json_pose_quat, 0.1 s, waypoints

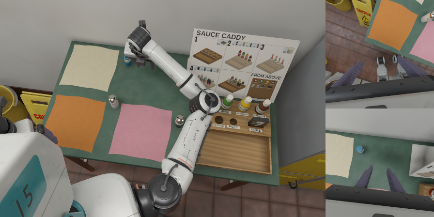R 575 -365 965, 23 -11 -97, -51 -86 -3, 51. L 355 114 1032, 0 0 -100, 0 -100 0, 128. Base. Camera 13 -212 1838, 36 -15 -92, -36 -93 1
{"right": {"position": [0.575, -0.365, 0.965], "rotation": [0.022, 0.955, -0.266, 0.128], "gripper": 0.051}, "left": {"position": [0.355, 0.114, 1.032], "rotation": [0.000, -1.000, -0.001, 0.000], "gripper": 0.128}, "base": [0.000, 0.000, 0.000]}

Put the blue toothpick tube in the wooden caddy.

{"right": {"position": [0.601, -0.355, 0.962], "rotation": [0.019, 0.964, -0.225, 0.143]}, "left": {"rotation": [-0.001, -1.000, -0.001, 0.000]}}
